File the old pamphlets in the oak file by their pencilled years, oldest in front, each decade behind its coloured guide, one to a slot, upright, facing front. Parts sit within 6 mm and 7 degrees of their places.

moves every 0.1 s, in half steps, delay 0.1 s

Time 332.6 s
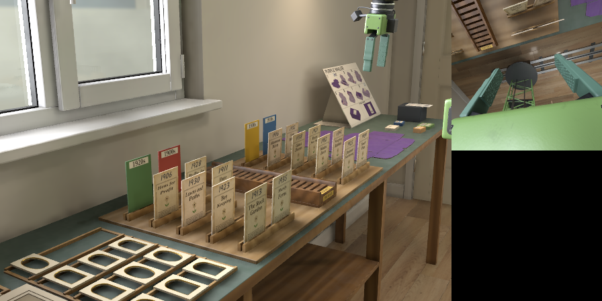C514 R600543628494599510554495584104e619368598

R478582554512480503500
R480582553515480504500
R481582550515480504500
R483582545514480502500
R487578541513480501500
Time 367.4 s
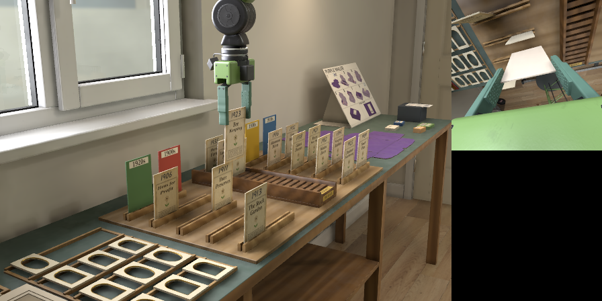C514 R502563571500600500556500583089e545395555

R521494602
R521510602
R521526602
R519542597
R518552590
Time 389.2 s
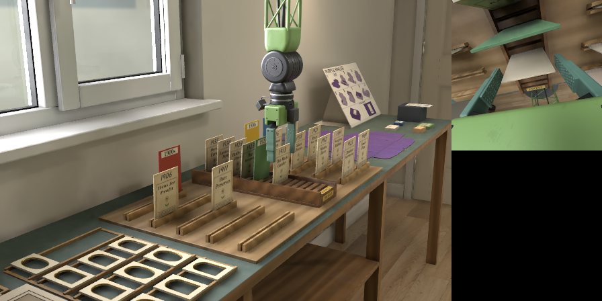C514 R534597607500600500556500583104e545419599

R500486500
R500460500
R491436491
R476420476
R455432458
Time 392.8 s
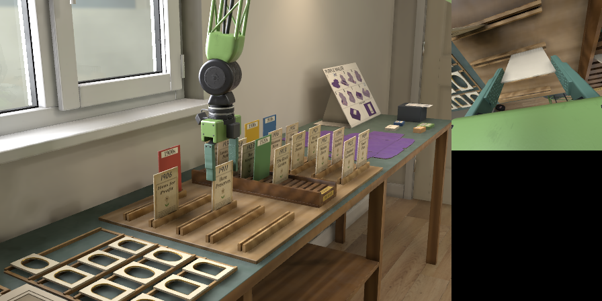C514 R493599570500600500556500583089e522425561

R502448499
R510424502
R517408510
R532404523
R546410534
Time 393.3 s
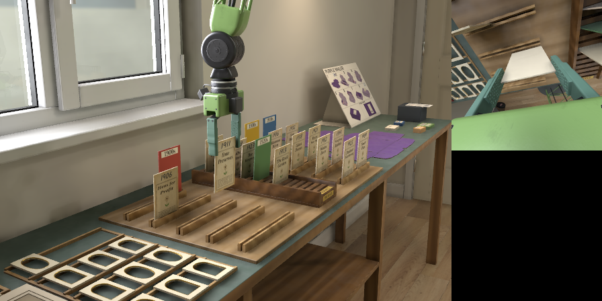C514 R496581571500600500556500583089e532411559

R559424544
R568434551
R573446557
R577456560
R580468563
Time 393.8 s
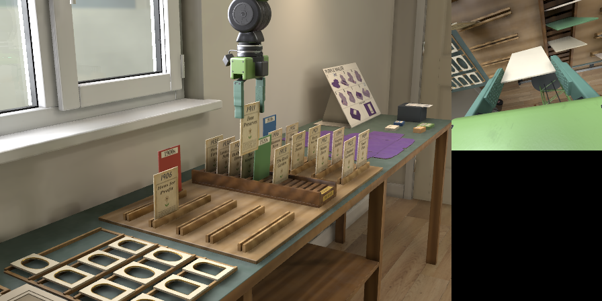C514 R513562585500600500556500583089e551393566

R583478564
R579490561
R573500555
R557506545
R541508532
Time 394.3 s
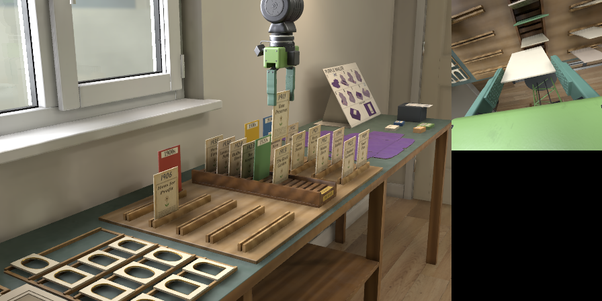C514 R536559602500600500556500583089e568386581

R521504517
hold
hold
R499500498
hold
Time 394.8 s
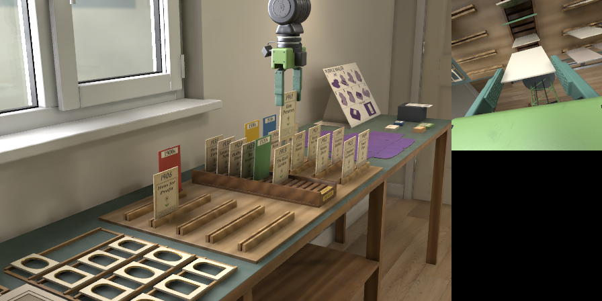C514 R538559604500600500556500583089e569386583

hold
hold
R500530500
R500562500
R498588501
R500598500
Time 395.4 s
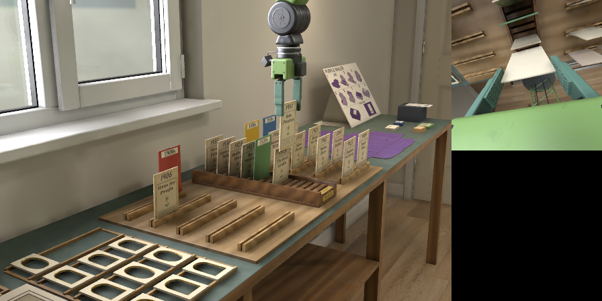C514 R538568604500600500556500583089e564391586

R500594500
R500582500
R502560499
R500546500
R498536501
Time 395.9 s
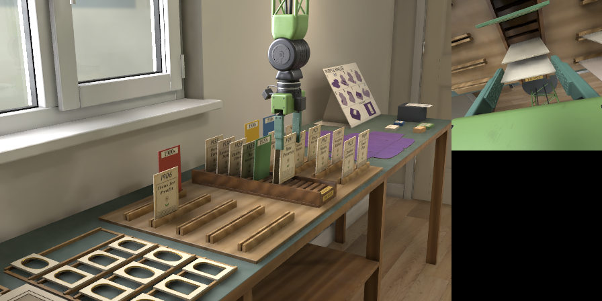C514 R539590604500600500556500583089e550411596

R500530500
R502524499
R500518500
R500510500
hold
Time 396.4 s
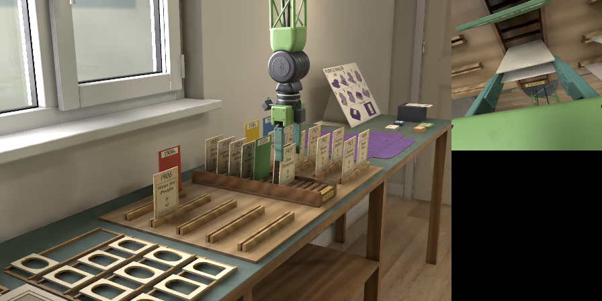C514 R538597604500600500556500583089e545419599

hold
hold
hold
R500500500500500500515
hold
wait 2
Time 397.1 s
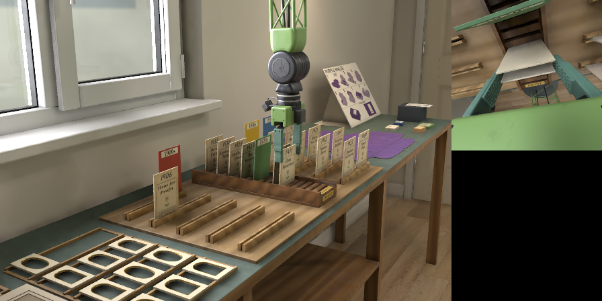C514 R538597604500600500556500583101e545419599

R500486500
R500460500
R488438492
R464426479
R438438464
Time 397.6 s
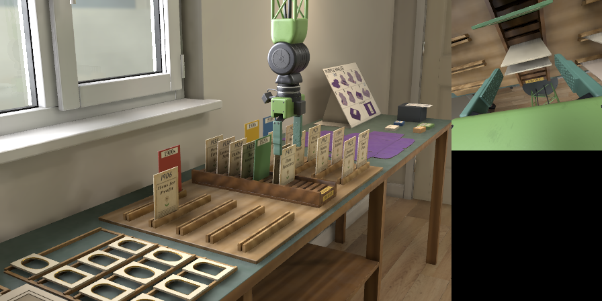C514 R538590603500600500556500583104e549411596

R423462453
R409484448
R406494445
R407494443
R406496445
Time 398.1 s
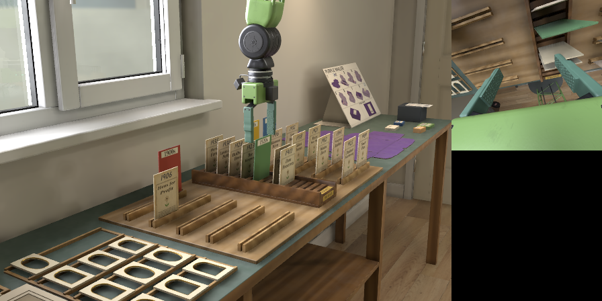C514 R514580589500600500556500583104e542406573

R406496445
R406496445
R407498443
R407502443
R408508445
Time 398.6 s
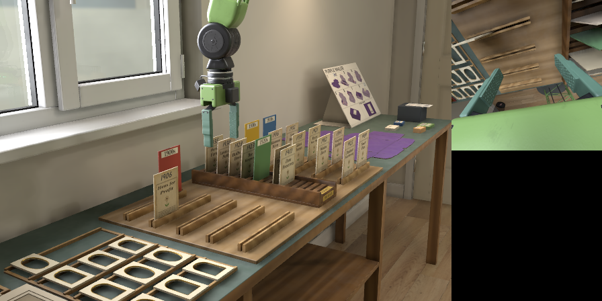C514 R490579575500600500556500583104e534409561

R407514447
R409522448
R419528450
R435530461
R450528472
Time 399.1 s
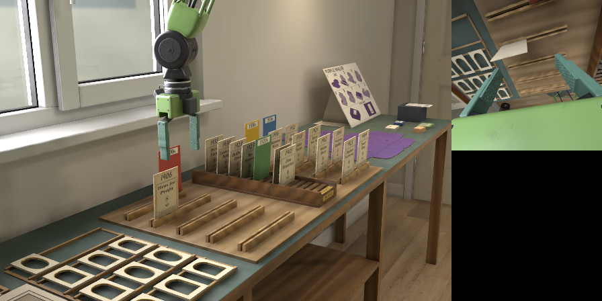C514 R466583561501600500556500583104e522420549

R470518482
R488508492
hold
hold
hold
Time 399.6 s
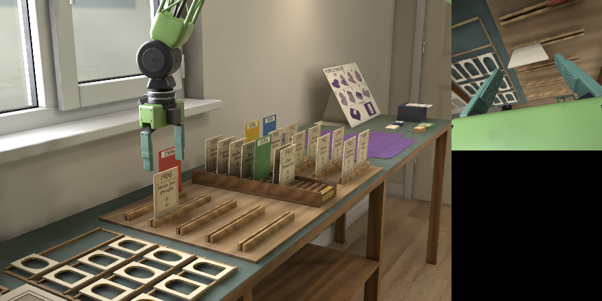C514 R458588557500600500556500583104e518426546

hold
R501530502
R501558502
R500560500
R500538500
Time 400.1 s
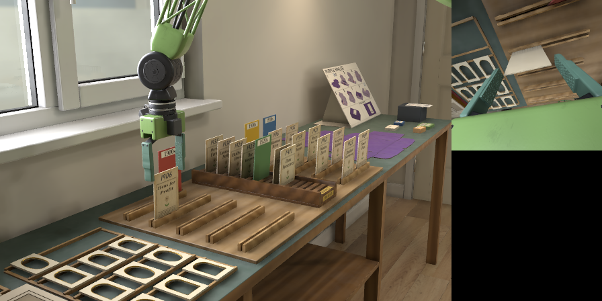C514 R459596557500600500556500583104e515430546

R502518499
R501508502
hold
hold
hold
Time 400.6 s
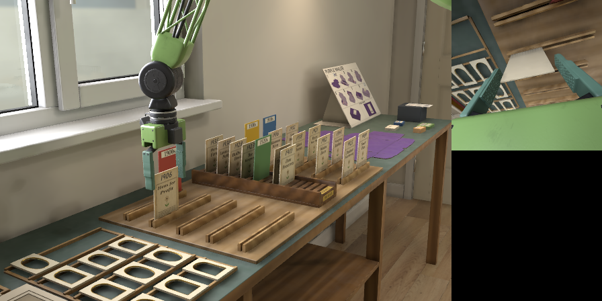C514 R459599557500600500556500583104e513434547

R499500498500500500483
hold
R500500500
hold
R500496500
R502476499
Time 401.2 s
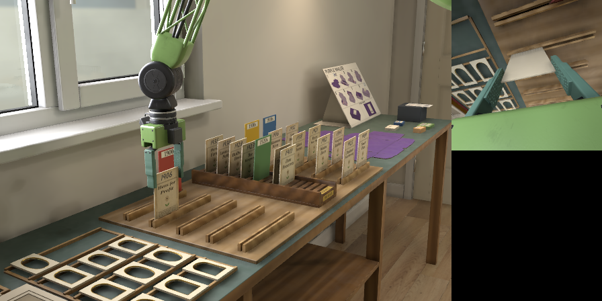C514 R459599557500600500556500583089e513434547

R504450500
R520428506
R540420515
R564426526
R583440534
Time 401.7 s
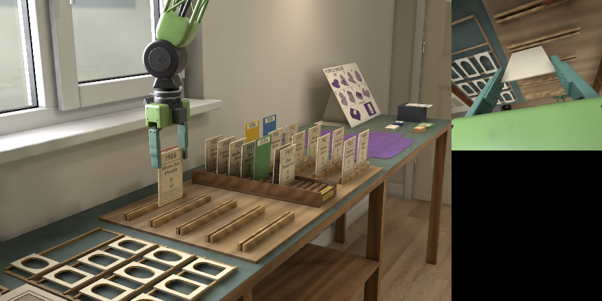C514 R465583559500600500556500583089e524418548

R589452537
R593458538
R594458539
R595460541
R594460539
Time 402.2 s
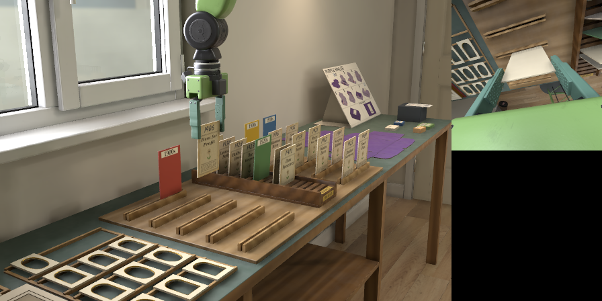C514 R487571568499600500556500583089e537404554

R594460539
R594460539
R594462539
R597470540
R599480541
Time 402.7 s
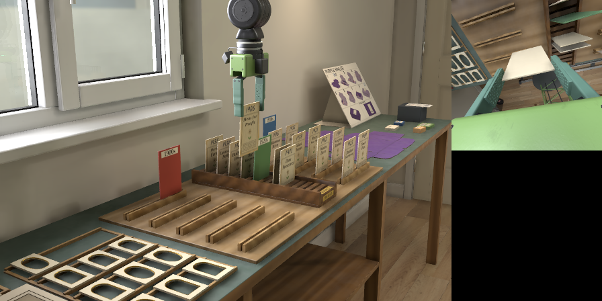C514 R516559580499600500556500583089e557388565

R597502542
R594522539
R584548537
R575566532
R560578526
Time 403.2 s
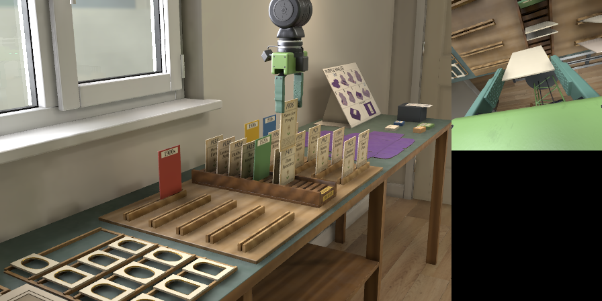C514 R539563590499600500556500583089e563388576

R547578518
R533564511
R521546508
R511522504
R503508501
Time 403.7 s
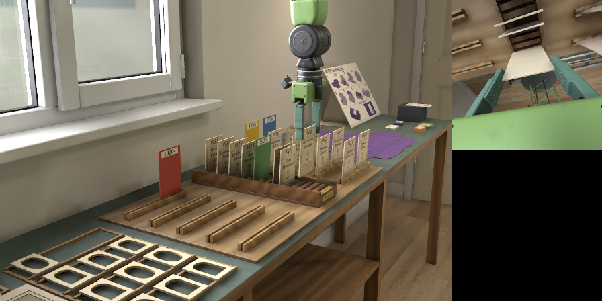C514 R551581595500600500556500583089e555402592

hold
hold
hold
R499512498
R499528498
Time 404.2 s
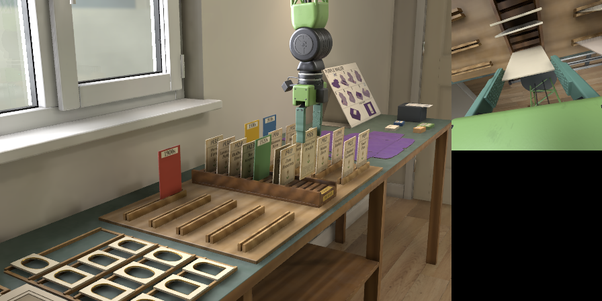C514 R551583595500600500556500583089e554404593

R500540500
R500540500
R500536500
R500532500
R500524500
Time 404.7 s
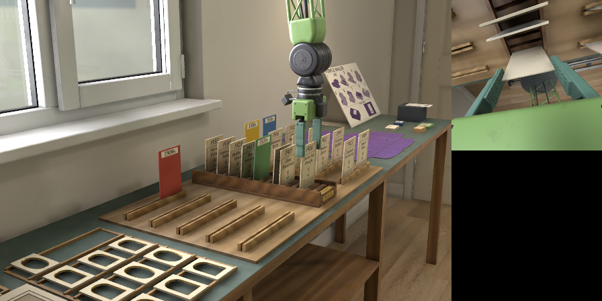C514 R551593595500600500556500583089e547415598

R500518500
R498510501
hold
R500500500
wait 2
R500500500500500500515
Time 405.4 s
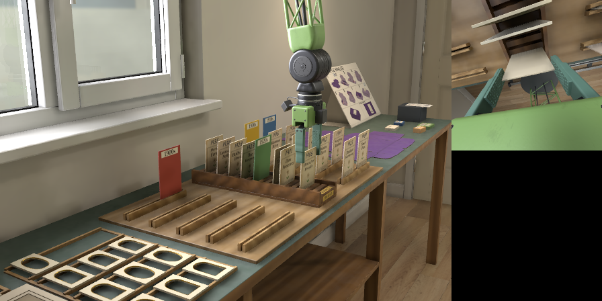C514 R551596595500600500556500583089e546417599

hold
hold
hold
R500486500
R500460500
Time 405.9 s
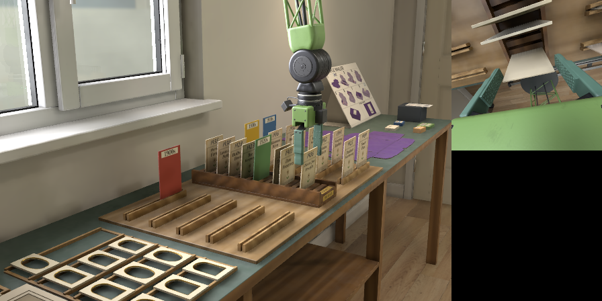C514 R551596595500600500556500583104e546417599

R480440500
R449436498
R419446499
R403464499
R394480498
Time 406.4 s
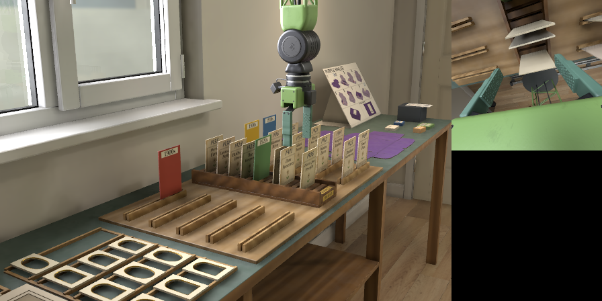C514 R538581595500600500556500583104e551403586

R391488500
R393488499
R392488497
R392490497
R393490499
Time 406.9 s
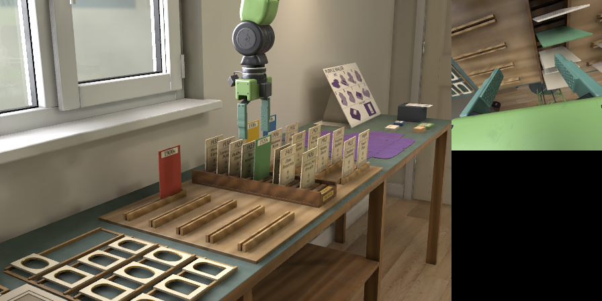C514 R512578595501600500556500583104e545405578

R393492499
R393496499
R393500499
R393508499
R396514498
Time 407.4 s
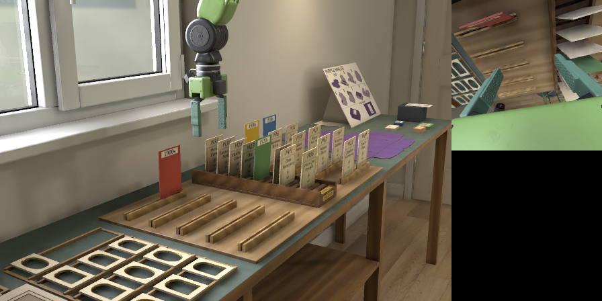C514 R482576594501600500556500583104e535413572

R405522498
R421526500
R441526500
R465518500
R487506499
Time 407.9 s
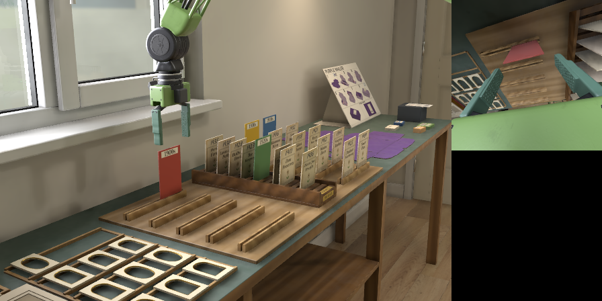C514 R459582594501600500556500583104e524426570

hold
hold
hold
hold
R500530500
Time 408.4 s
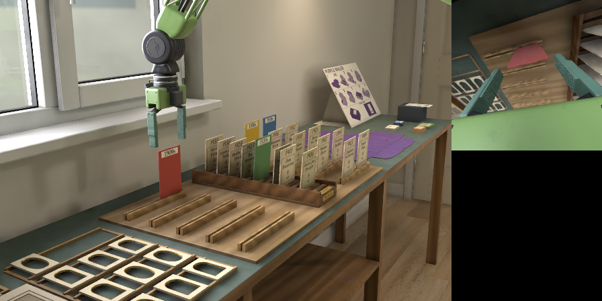C514 R457582594500600500556500583104e523428570

R500558500
R498560501
R501540502
R503520501
R500508500
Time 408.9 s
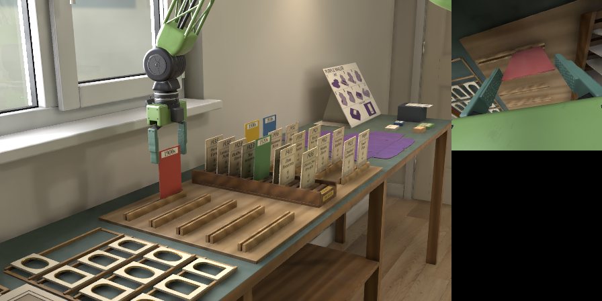C514 R457594594500600500556500583104e519435571

hold
hold
hold
hold
R500500500500498500483
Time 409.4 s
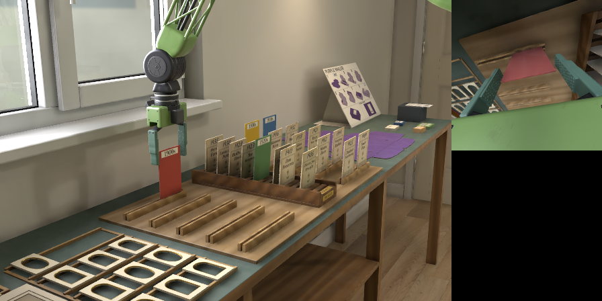C514 R457594594500600500556500583104e519436571

R500500500
R500500500500500500500
hold
R500496500
R500476500
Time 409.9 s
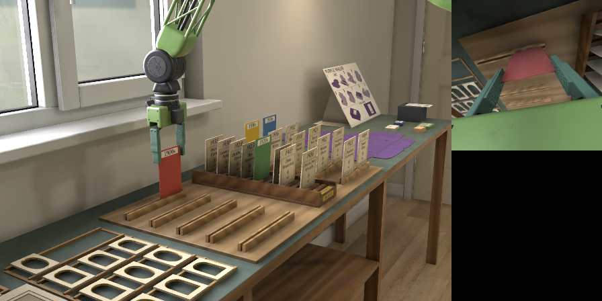C514 R457594594500600500556500583089e519436571

R502452499
R509426500
R520412500
R540414497
R562426497
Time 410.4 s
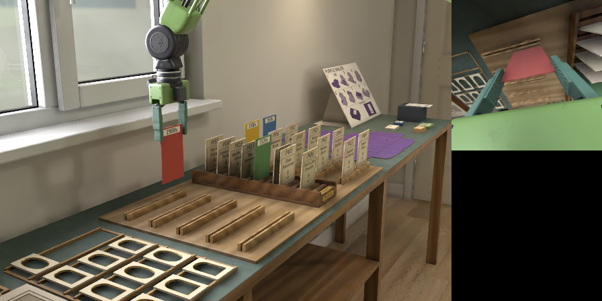C514 R462575594500600500556500583089e528420569

R582442497
R592456496500500500500
R594464496
R596468495500500500500
R597468497
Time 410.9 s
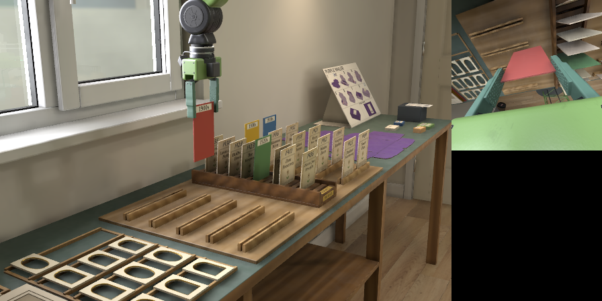C514 R486563593499600500556500583089e544401568

R597468497500500500500
R597468497
R598468494500500500500
R599468496
R597470497
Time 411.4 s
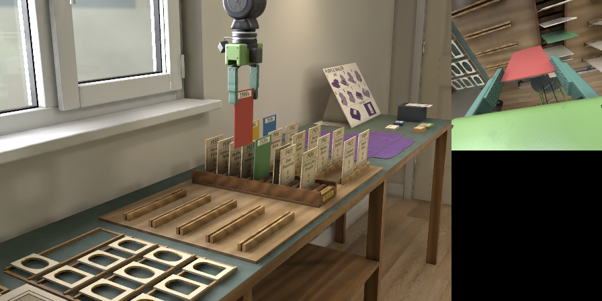C514 R513554591498600501556501583089e560387569

R597478497502500499500
R601486495
R601502495500500500500
R597516497
R592536496500500500500
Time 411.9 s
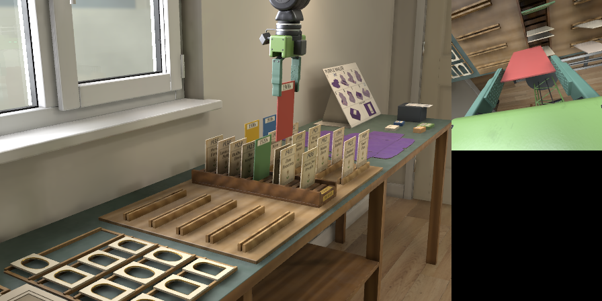C514 R538552590497600501556501583089e571379570

R586550497
R573560496
R558562498500500500500
R542554497
R528540499500500500500
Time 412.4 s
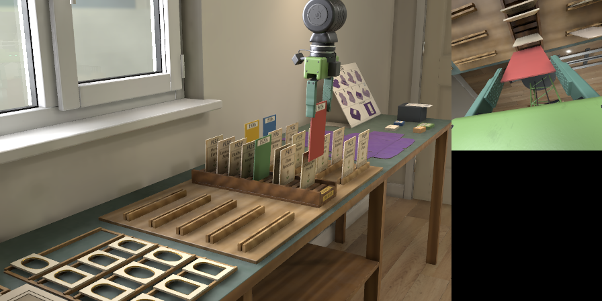C514 R558566589497600502556500583089e568386581

R515520500
hold
R500500500
hold
hold
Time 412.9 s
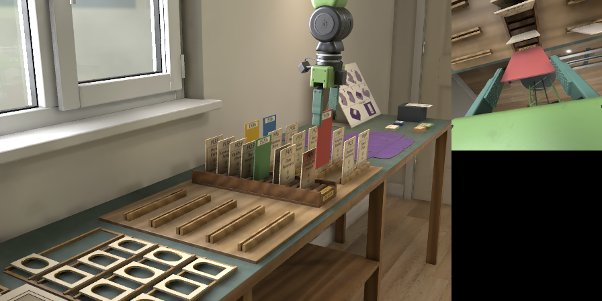C514 R561570589497600502556500583089e565391586

hold
R499522498
R497544499
R497558499
R500556500
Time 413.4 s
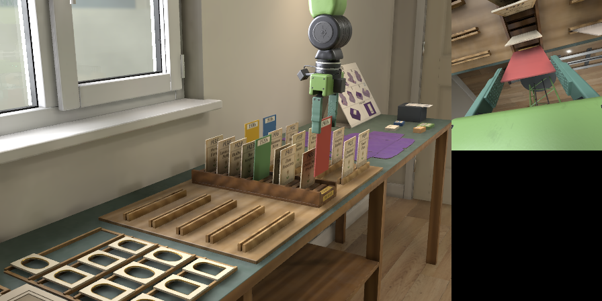C514 R560576589497600502556500583089e561396589

R500552500
R500546500
R500536500
R500530500
R500524500
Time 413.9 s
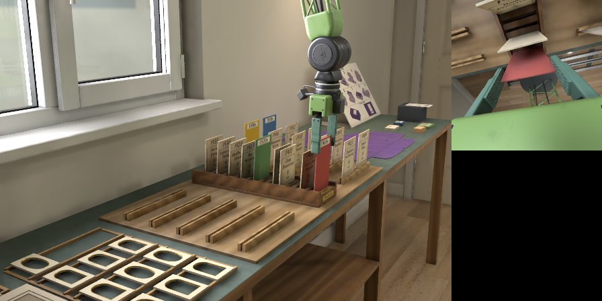C514 R560589589497600502556500583089e550410596

R500518500
R500510500
R500504500
hold
hold
hold
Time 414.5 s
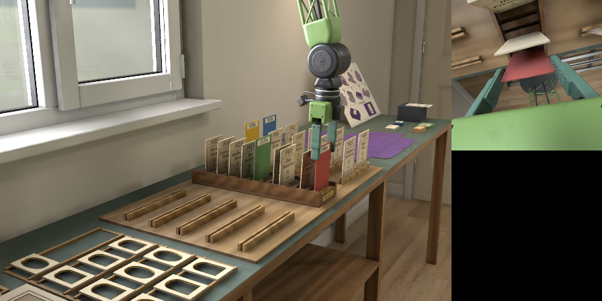C514 R560592589497600502556500583089e547415598

R500500500500500500515
hold
hold
hold
R500490500
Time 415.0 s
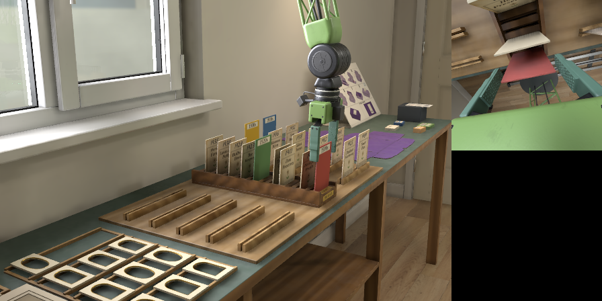C514 R560592589497600502556500583104e547415598

R500474500
R502460499
R500450500
R500452500
R500460500
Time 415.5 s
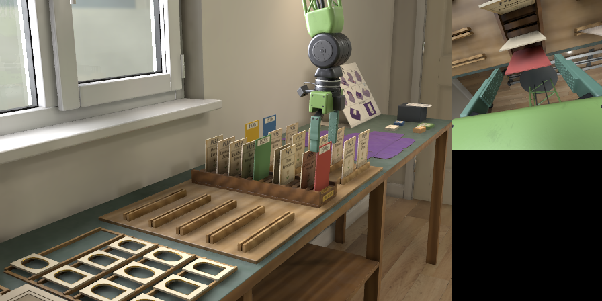C514 R560585589497600502556500583104e553406594

R500476500
hold
hold
R498500501
hold
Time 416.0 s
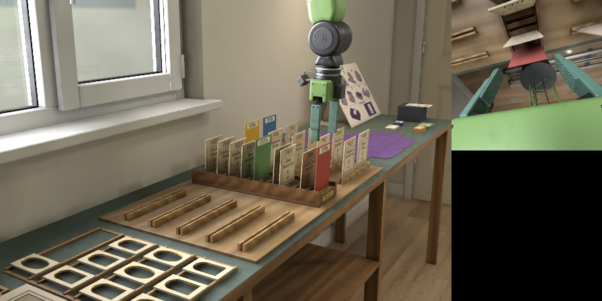C514 R560579589497600502556500583104e557400591

hold
hold
B500500496
B500500486
B500500471
